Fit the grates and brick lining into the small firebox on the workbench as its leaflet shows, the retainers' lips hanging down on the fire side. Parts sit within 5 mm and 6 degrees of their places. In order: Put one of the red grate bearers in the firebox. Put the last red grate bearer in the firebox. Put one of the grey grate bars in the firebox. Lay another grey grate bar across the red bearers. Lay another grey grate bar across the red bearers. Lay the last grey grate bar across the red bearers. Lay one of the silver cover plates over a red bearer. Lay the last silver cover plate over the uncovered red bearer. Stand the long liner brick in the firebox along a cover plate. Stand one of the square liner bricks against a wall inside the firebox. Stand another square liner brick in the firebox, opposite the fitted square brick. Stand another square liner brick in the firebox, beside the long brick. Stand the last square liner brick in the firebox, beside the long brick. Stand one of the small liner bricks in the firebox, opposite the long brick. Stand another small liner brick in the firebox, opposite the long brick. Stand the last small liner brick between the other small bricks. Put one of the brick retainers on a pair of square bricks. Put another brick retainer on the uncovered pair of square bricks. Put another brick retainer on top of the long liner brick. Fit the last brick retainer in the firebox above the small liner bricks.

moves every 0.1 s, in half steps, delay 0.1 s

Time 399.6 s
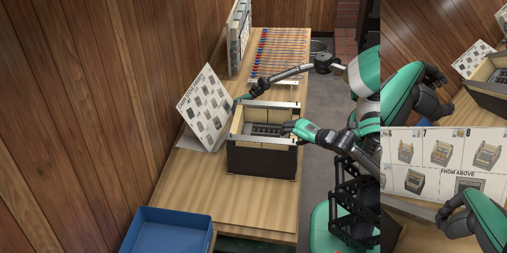C539 R528829666474577442409501541000t517539623i523547624m507556626r490543556l478542551e645781702 L567739516464582544554557438042t515482625i522425626m504425625r487424622l472423609e654769457

R523508531501506498500
R525508531
R525508531499504498500
R525508531499506498500
R525508531501506498500
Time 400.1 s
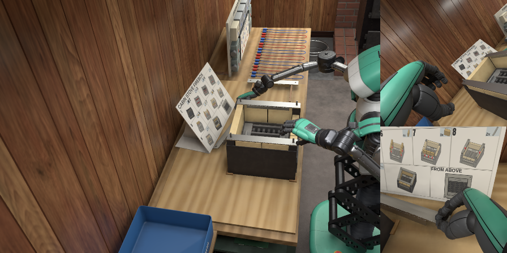C539 R533829672472577442410501544000t517539623i523547624m507556626r490543556l478542551e651781704 L567739516464582544554557438042t515482625i522425626m504425625r487424622l472423609e654769457

R524508529501506498500
R526508528
R526508528501506498500
R528508528501506498500
R528508528501506498500
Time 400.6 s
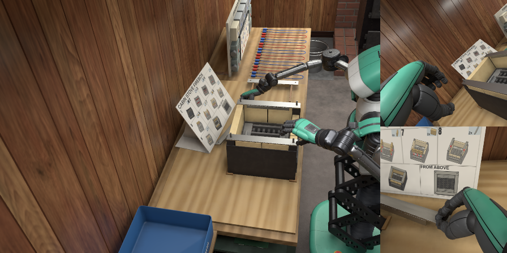C539 R538829678470577444412501548000t517539623i523547624m507556626r490543556l478542551e657780707 L567739516464582544554557438042t515482625i522425626m504425625r487424622l472423609e654769457

R527508526501506498500
R529508525501508498500
R529508523499508498500
R528508522499506498500
R528508520501506498500
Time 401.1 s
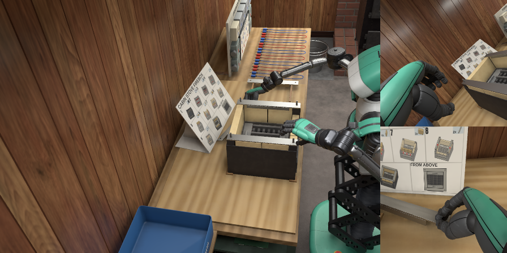C539 R544829682467577446415501553000t517539623i523547624m507556626r490543556l478542551e664779709 L567739516464582544554557438042t515482625i522425626m504425625r487424622l472423609e654769457

R523508517501506498500
R518508514l501500499
R513508509501504498500
R508508508
hold
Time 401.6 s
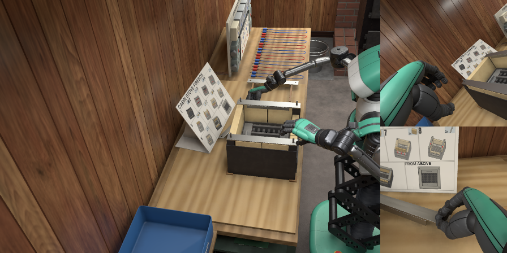C539 R547829684465577447417500556000t517540623i523548624m507556626r490543556l478542551e668779710 L567739516464582544554557438042t515482625i522425626m504425625r487424622l472423609e654769457

hold
R511508510
R515508511499502498500
R520508513499506498500
R525508516501508498500
R532508520501508498500
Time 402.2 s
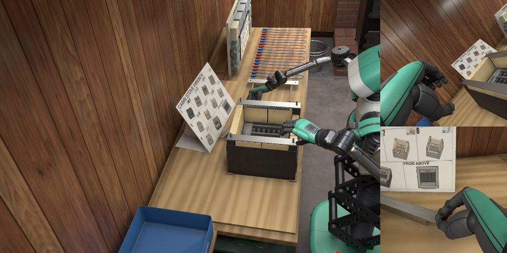C539 R549829685464577447418500557000t517540623i523548624m507556626r490543556l478542551e670778710 L567739516464582544554557438042t515482625i522425626m504425625r487424622l472423609e654769457

R537508521501508496500
R539508523501510496500
R539508523499510498500
R539508523499508498500
R539508523501508498500
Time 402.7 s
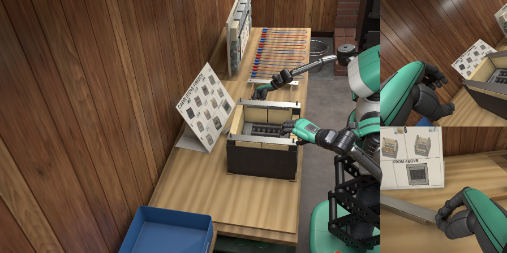C539 R556829690460577451423501563000t517540623i523548624m507556626r490543556l478542551e678777711 L567739516464582544554557438042t515482625i522425626m504425625r487424622l472423609e654769457

R539508523501508498500
R539508523499508498500
R539508523499508498500
R539508521501508496500
R539508523501508496500
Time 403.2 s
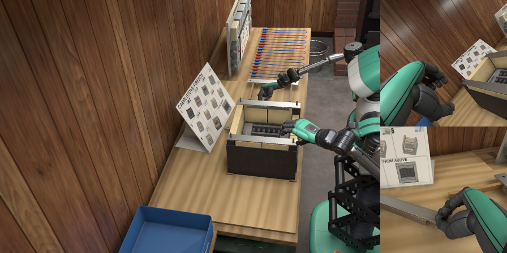C539 R566829695456577453427500569000t517540623i523548624m507556626r490543556l478542551e688774710 L567739516464582544554557438042t515482625i522425626m504425625r487424622l472423609e654769457

R539508523
R537508521499506498500
R534508520499506498500
R529508517
R522508515501504498500
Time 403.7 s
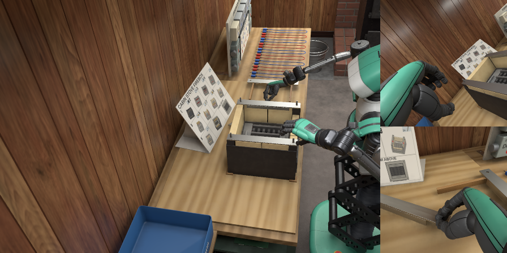C539 R573829698454577455431501572000t517540623i523548624m507556626r490543556l478542551e695772709 L567739516464582544554557438042t515482625i522425626m504425625r487424622l472423609e654769457

R515508510
hold
hold
hold
R506500507t500514494i498494497m498490494l500500501
R506490507t499505498i500503500m499497497r500499502l500500503
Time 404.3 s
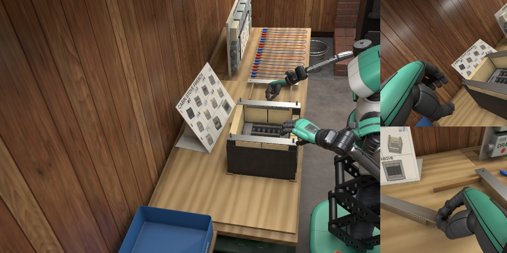C539 R575829700454577456431500573000t517540623i523548624m507556626r490543556l478542551e697772709 L567739516464582544554557438042t515482625i522425626m504425625r487424622l472423609e654769457

R505476505t499494501i501513502m499505499r500498507l501498507
R503466503t500489502i502514502m500508500r500498508l501498504
R502474499i500512500r500499506l500499503
Rr500500504l500500502
hold
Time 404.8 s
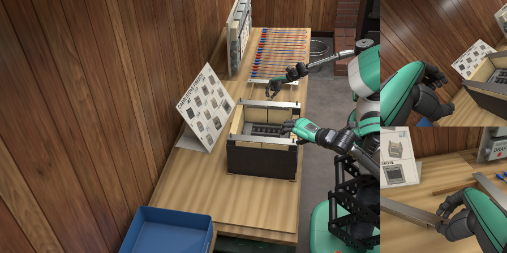C539 R576824700454578457432501573016t515531624i524561626m506563625r490540564l479540556e699771708 L567739517464582544553557438042t515482625i522425626m504425625r487424622l472423609e654769457

Ri500501500l500500502
hold
R500500500
Rt500499500i500502501m500500499
Rt499491502i499512503m499493494
Rt499476502i497527502m499481476l501499500
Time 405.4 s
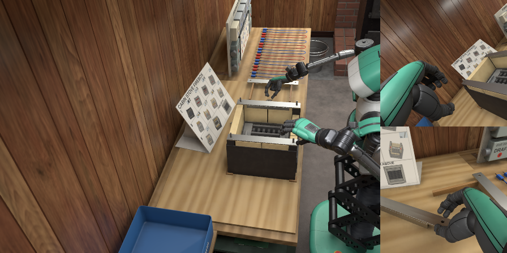C539 R576824700455578457432501573021t515528625i524566626m506564625r490541566l478540559e699771708 L567739516464582544554557438042t515482625i522425626m504425625r487424622l472423609e654769457

Rt500465499i495534499m499482462
Rt501468496i495528496m501490462l501499501
Ri494515496m501498474
hold
Rm500499495
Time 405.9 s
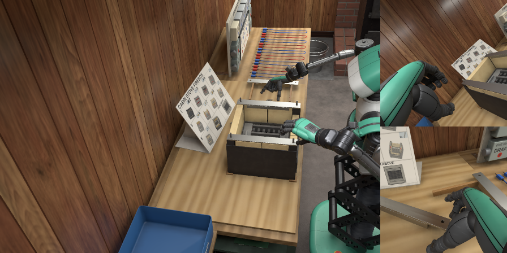C539 R576824700455578457432501573070t515489623i516605624m506544577r490540566l479539560e699771708 L567739516464582544554557438042t515482625i522425626m504425625r487424622l472423609e654769457

hold
Rm500500499
R498496499499500498500t500510501i500496501
R490490492503500495500t500516502i500490502
R482482486508500492500t500515499i500489501
R475476482512502489500t500512493i500487496
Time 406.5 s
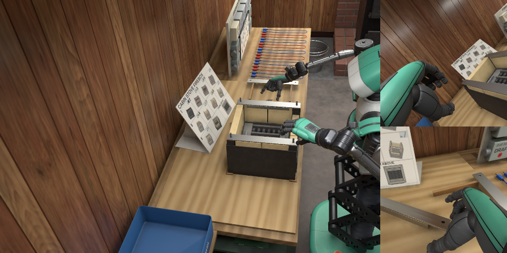C539 R575823700456579457432502573061t516496624i515600625m506544574r490540566l479539560e698771709 L567739516464582544554557438042t515482625i522425626m504425625r487424622l472423609e654769457

R470476479513502486500t500512485i500489492
R466480474514502484500t500510485i500488485
R461484471516502481500t500504491
R461488469516502481500t500503495e425502505
R461492469516502481500t500501500i500501501
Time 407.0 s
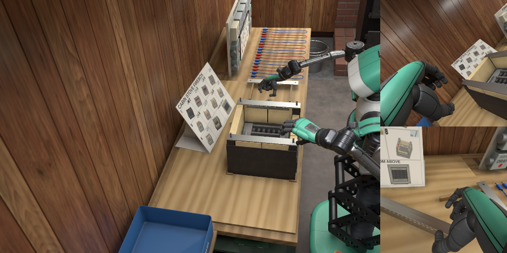C539 R568818694466588468433502574032t516515609i515580612m506544574r490540566l479539560e684774711 L567739516464582544554557438042t515482625i522425626m504425625r487424622l472423609e654769457

R459492471518502483500t500506499i500496500m500500498r500500498l500501499
R461498469518502481500t500501500i500500499m501500500r500499500l500501500
R461498469518504481500t500503499i501496498m500500499r500500499l500500499
R461500469516504481500t500498499i500500497m500500501r500500501l500500501
R461502469516502483500i500500498
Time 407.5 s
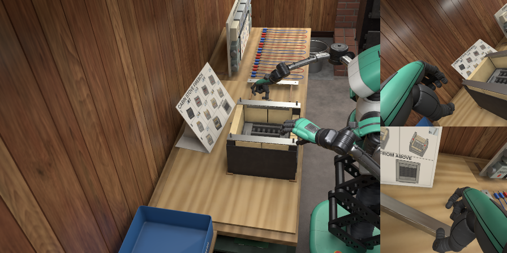C539 R558817687482597483435501576028t516518607i516578610m507544574r490540566l479539559e663773709 L567739516464582544554557438042t515482625i522425626m504425625r487424622l472423609e654769457

R461504471516502483500t500498500
R466504474516502483500
R471504477515502486500
R477504481512500489500
R482502488506500492500
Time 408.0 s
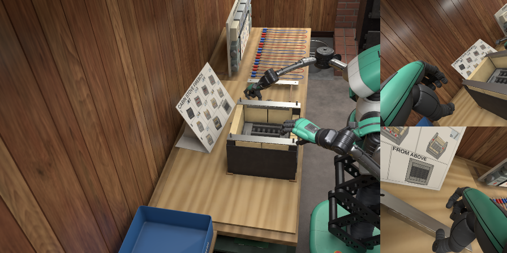C539 R549818680496600497437500578029t516516607i516578608m506544574r490540566l479539560e644773702 L567739516464582544554557438042t515482625i522425626m504425625r487424622l472423609e654769457

R492500494
hold
hold
hold
R500500500
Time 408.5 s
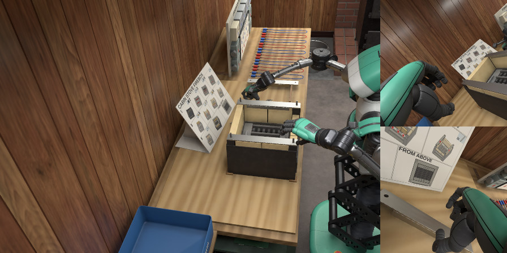C539 R547819679500600500437500578029t516516607i516578608m506544574r490540566l479539560e640773699 L567739516464582544554557438042t515482625i522425626m504425625r487424622l472423609e654769457

R501512502502500499500
R506544507502500501500
R508572508
R506582507502498501500e507524502
R503570503
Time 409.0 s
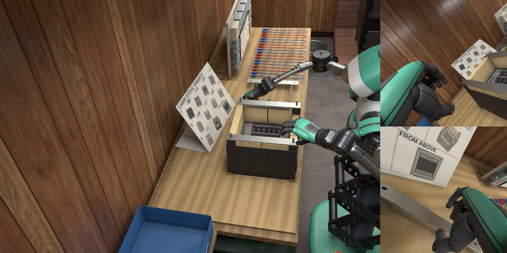C539 R548829680499600501437499578029t516516607i516578608m506544574r490540566l479539560e641776700 L567739516464582544554557438042t515482625i522425626m504425625r487424622l472423609e654769457

R502544499
R502520499
R500508500
R501506502
hold
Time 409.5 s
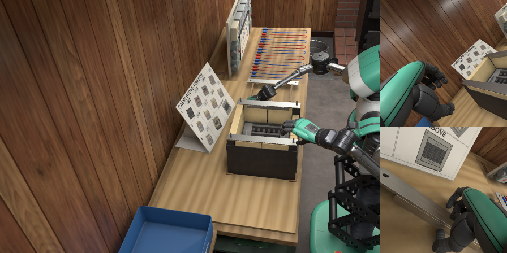C539 R548838680499600501436498577029t516516607i516578608m506544574r490540566l479539560e641779699 L567739516464582544554557438042t515482625i522425626m504425625r487424622l472423609e654768457

hold
R501506502498502499500t500501500i500499500
Rt501506500i501496500
R501506502499500498500i501495500
hold
R500506500t500499500i500495500
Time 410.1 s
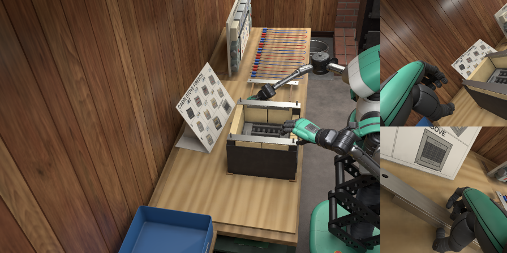C539 R548838680499600500437499577026t516519607i516576608m506544574r490540566l479539560e641779699 L567739516464582544554557438042t515482625i522425626m504425625r487424622l472423609e654768457

Ri500495500
Ri500495500
Ri500495500
R502502499t500501500i500500501
R502498499t501505499i501497499m500500499r500500499l500500499
R502492499m500500498r500500498l500500498
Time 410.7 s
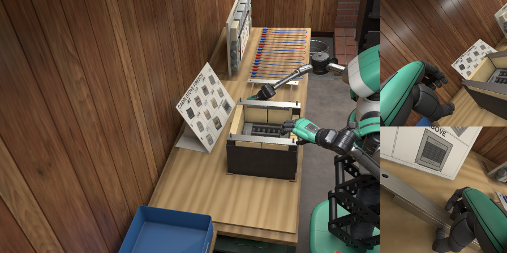C539 R548838680500600500437499577024t516518607i517571608m506544574r490540566l479539560e641779699 L567739516464582544554557438042t515482625i522425626m504425625r487424622l472423609e654768457

R500484500i501496499m500500497r500500497
R500478500l501500498
R500474500t500505498i500494498m500500498r500501498l501500498
R500474500t500506498i501493497m500500498r500501498
R500474500
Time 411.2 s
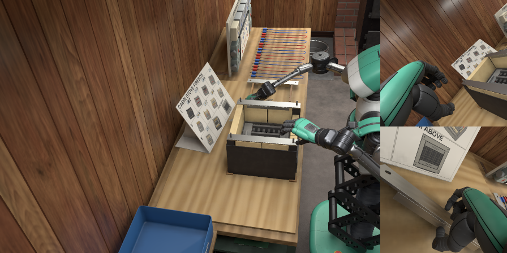C539 R548834680500600500437500577022t517520607i517572608m506544571r490541563l479540557e641778699 L567739517464582544554557438042t515482625i522425626m504425625r487424622l472423609e654769457

R500476500t499506498i501491497m500500498r500500498l500500499
R500480500
Rt499508498i501490496l500501498
hold
Rt500509497i502489495m500500499r500501499
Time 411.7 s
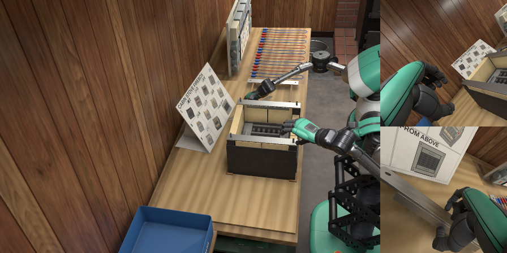C539 R548831680500600500437500577022t517520607i517571609m506544568r490541561l479540555e641777700 L567739517464582544554557438042t515482625i522425626m504425625r487424622l472423609e654768457

hold
R502494499t500511496i502488494m500500498r500501498l500500499
R502486501498502501500
R505478505498504501500t500512496i503487494
R514480515500510500500
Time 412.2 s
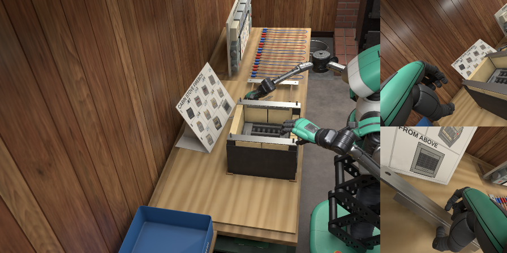C539 R548829681500600500437500578022t517520607i517571609m506544566r490542559l478540554e641777700 L567739517464582544554557438042t515482625i522425626m504425625r487424622l472423609e654768457

R524486527502518499500t500513496i503485493m500501498r500500499l500501499
R530490536502524499500e517490510
R533492539500526500500t500514495i502484492r500501499
R535492540500526500500
R535494540500526500500t500516494i502483491m500500499r499501499l501500499
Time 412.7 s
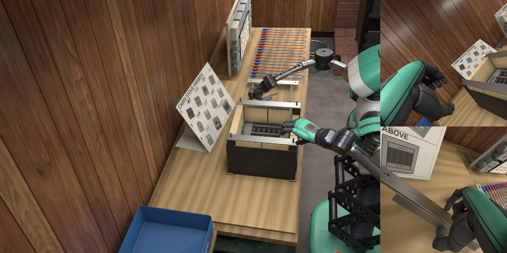C539 R556827690500600500455500589022t517520607i517571609m506545565r490543558l478541553e646775703 L567739517464582544554557438042t515482625i522425626m504425625r487424622l472423609e654768457

R535494540499528498500
R533494541499528498500
R533492541502526499500
R535492540502526499500
R535494540500528500500
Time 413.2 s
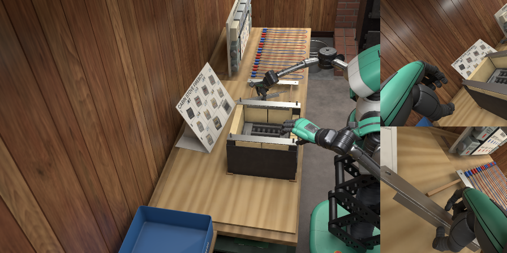C539 R564826700500600501476500597022t517520607i517571609m506545564r490543557l479541552e650775705 L567739517464582544554557438042t515482625i522425626m504425625r487424622l472423609e654768457

R535494540499528498500
R533494541499526498500e519492508
R533492541502526499500e516492506
R535492540502528499500e516496506
R535492538500526500500e516498506
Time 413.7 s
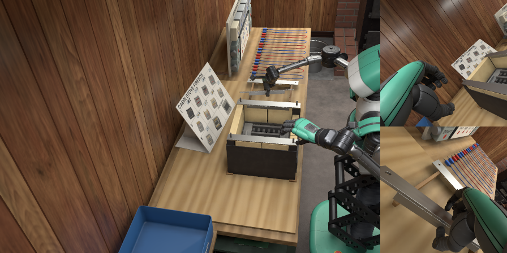C539 R573826711501600501501499600022t517520607i517571609m506545564r490543557l479541552e655775707 L567739517464582544554557438042t515482625i522425626m504425625r487424622l472423609e654768457

R532494537499524498500e514498505
R528494534500522500500
R521494525500518500500
R517494518500512500500
R508494508502506499500
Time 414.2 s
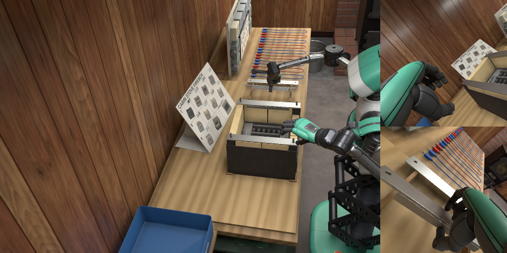C539 R580825719501600500520500598022t517521607i517571609m506545564r490543557l479541552e659774708 L567739517464582544554557438042t515482625i522425626m504425625r487424622l472423609e654768457

hold
hold
hold
R502504499
R502514499
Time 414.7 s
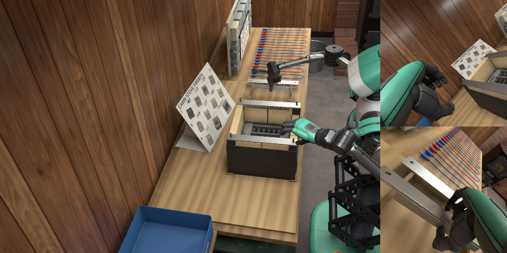C539 R581825720501600501522499598022t517521607i517571609m506545564r490543557l479541552e659774708 L567739517464582544554557438042t515482625i522425626m504425625r487424622l472423609e654768457

R502518499
R500514500
R500510500
R499508498
R499506498
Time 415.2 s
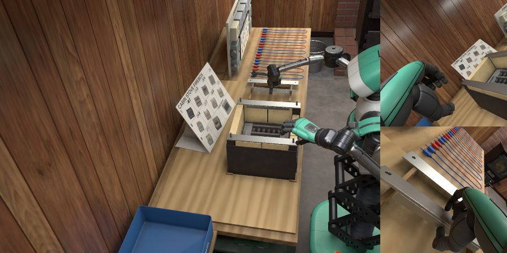C539 R581830720501600500522499598022t517521607i517571609m506545564r490543557l479541552e659776708 L567739517464582544554557438042t515482625i522425626m504425625r487424622l472423609e654768457

R500502500
R502498499
hold
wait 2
R500498500
R500502500
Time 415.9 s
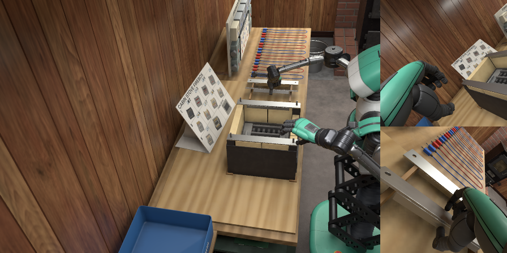C539 R581831720501600501522499598022t517521607i517571609m506545564r490543557l479541552e659776708 L567739517464582544554557438042t515482625i522425626m504425625r487424622l472423609e654768457

hold
hold
R499502498t499508498i502491496r500500499l500500499
Rt499500500i500499500r500500499l500500501
R501500498498500501500t500499500i500501500r500500501l500500501
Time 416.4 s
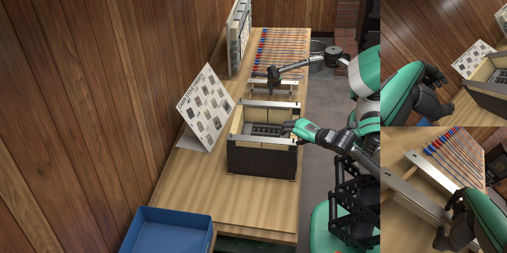C539 R581832720501600501522499598022t517520607i517571608m506545564r490543557l478541551e659776708 L567739516464582544554557438042t515482625i522425626m504425625r487424622l472423609e654768457

Rt500498499i500502500r500500501l500500501
R500500500t500497499i500502500
Rt499497499i499503500l501500499
Rt498493505i498509503m500499504r500499502l500500502
Rt499492509i499511508m500500506r500498504
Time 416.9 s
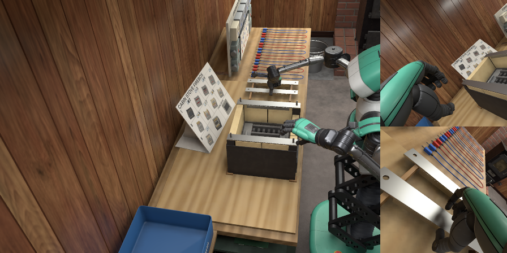C539 R581832720501600500522500598028t516516607i516574608m506545564r490543558l478541552e659776708 L567739516464582544554557438042t515482625i522425626m504425625r487424622l472423609e654768457

Rt499494507m500500506r500499503l501497504
Rt500498503m500500506r500498504l500499503
Rt500499501m500499505r500498503
Rr500499503l500500502
Rr500500502l501500502
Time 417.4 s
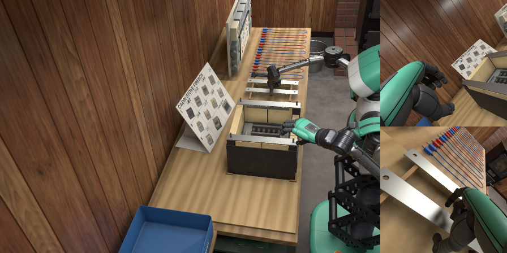C539 R581832720501600500522500598040t515509615i515585616m506544573r490539563l478540557e659776708 L567739516464582544554557438042t515482625i522425626m504425625r487424622l472423609e654768457

hold
Rr500501502l501500501
hold
Rl500499501
hold
R500494500
R500482500
R500464500
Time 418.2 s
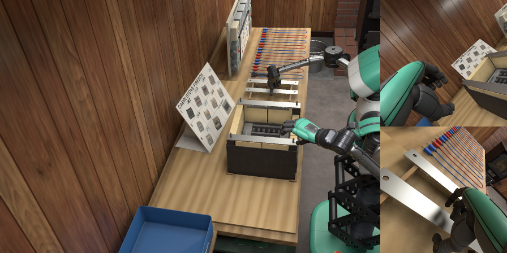C539 R581831720501600500522500598040t515509616i515584616m506543574r490540566l478539559e659776708 L567739516464582544554557438042t515482625i522425626m504425625r487424622l472423609e654768457

R502448499
R502440499
R500438500
R500454500e496482499
R500476500
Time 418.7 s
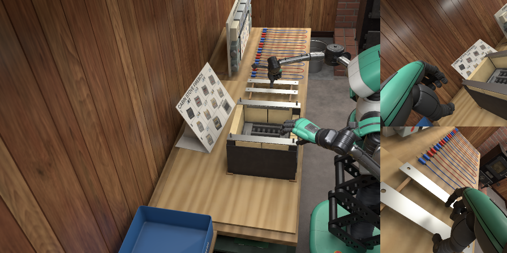C539 R581817720501600500522500598040t515509616i515584616m506543574r490540566l478539559e659773708 L567739516464582544554557438042t515482625i522425626m504425625r487424622l472423609e654768457

hold
hold
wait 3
Rt500498502i500503503m500500504
Rt501492506i502510508m499505523
Rt501486508i504513509m498528544
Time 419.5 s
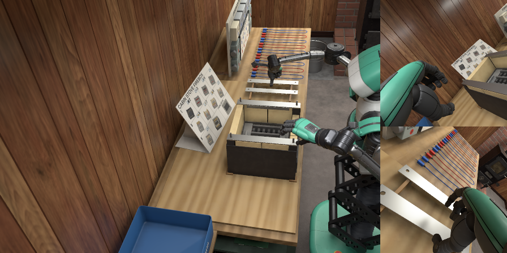C539 R581815720501600500522500598042t515508617i515587618m506543577r490540566l478539559e659772708 L567739516464582544554557438042t515482625i522425626m504425625r487424622l472423609e654768457

Rt496483505i507513505m499552544
Rt500488502i506510500m499555526
Rt500493499i504506499m502537507
Rm502517500
hold
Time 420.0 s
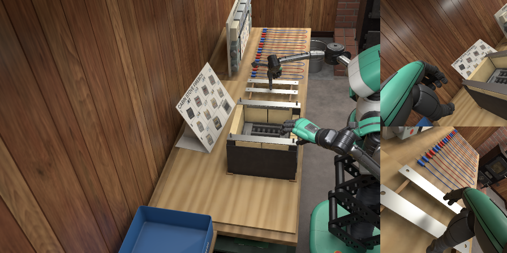C539 R581815720501600500522500598096t515489623i523605624m505603626r490540566l478539559e659772708 L567739516464582544554557438042t515482625i522425626m504425625r487424622l472423609e654768457

hold
R500486500502502499500t500506501i500496501m500499500
R500470500504502499500t500512502i500490501m500493500
R498454499506502500500t500516501i500486501m500488500
R498448499508502500500t500513500i500488500m500488500
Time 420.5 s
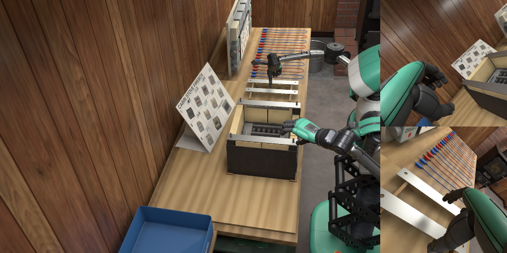C539 R581812720501600502523498597089t515496624i523598626m506602625r490540566l478539559e659771708 L567739516464582544554557438042t515482625i522425626m504425625r487424622l472423609e654768457

R496454499510502497500t500511500i500489500m500488500e486478495
R496466501508502498500t500511500i500489500m500488500e491474496
R499482502506502498500t500511500i500489500m500488500e495482497
Rt500507500i500495500m500488500
R500500500i500495500m500495500
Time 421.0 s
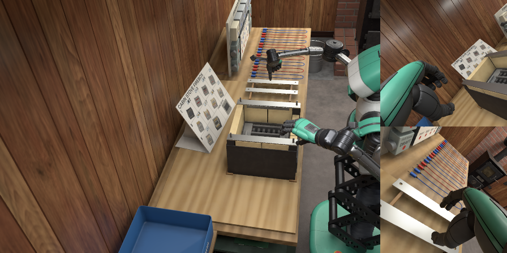C539 R580803720503600509524491597051t515515624i523579626m506582625r490540566l478539559e656766707 L567739516464582544554557438042t515482625i522425626m504425625r487424622l472423609e654768457

Rt500502500m500495500
Rt500505499i500496499m500498499r500500499
Rt500501500i500498500m500498500r500500499
R502514506t500505499i500496499m500497499
R507544517t500499500i501500500m500499500r500500501
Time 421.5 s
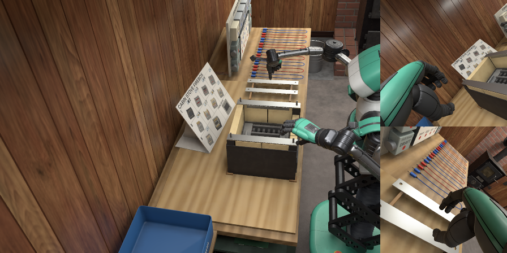C539 R580803720503600509524491597042t515519624i523575625m506576625r490540566l478539559e656766707 L567739516464582544554557438042t515482625i522425626m504425625r487424622l472423609e655768457

R510572524499500502500r500500501
R509586520
R505578513
R503558505
R501540502
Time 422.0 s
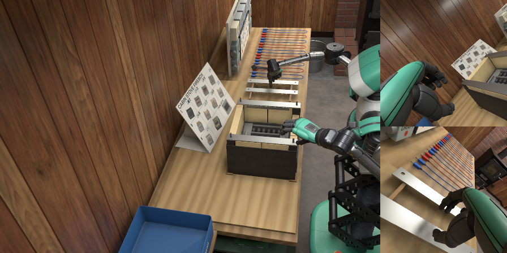C539 R582823725502600508525492597041t515519624i524575625m506575625r490540566l478539559e659772708 L567739517464582544554557438042t515482625i522425626m504425625r487424622l472423609e655768457

R500528500
R499518498e500498500
hold
Rt500499501
R501508502t500498501
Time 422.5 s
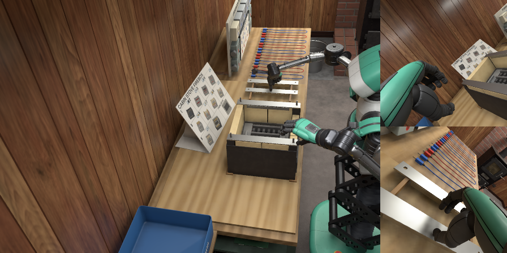C539 R581826725501600508525492597040t515520624i524575625m506575625r490540566l478539559e659773708 L567739516464582544554557438042t515482625i522425626m504425625r487424622l472423609e654768457

hold
R502504499501500498500t501497501
R501500498
R497496490
R493496475t500496500
R492502471
R495510481t499500500
